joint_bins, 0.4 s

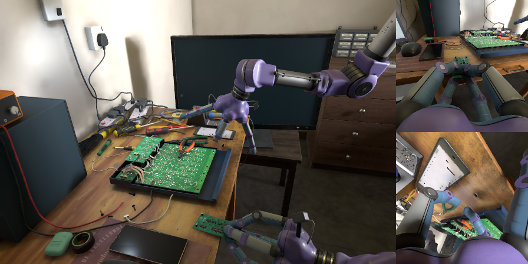R joints 5 18 99 37 -97 -34, 598 -411 33, 38 -17 -91, 41 91 0, 17, tips 0 -19 163, 146 0 158, 0 18 162, -143 0 160. L joints 5 -8 64 114 -46 28, 662 -2 9, 75 -65 -7, -43 -56 71, 2, tips 0 11 177, 12 2 178, 0 -11 178, -11 -1 177. Camera 805 399 506, -15 -87 -48, -98 18 -3

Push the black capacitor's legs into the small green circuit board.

133 119 123 114 120 154 23 128 128 128 128 128 128 128 128 128 128 128 128 117 128 161 100 129 162 0 128 126 127 126 127 126 127 130 126 130 129 126
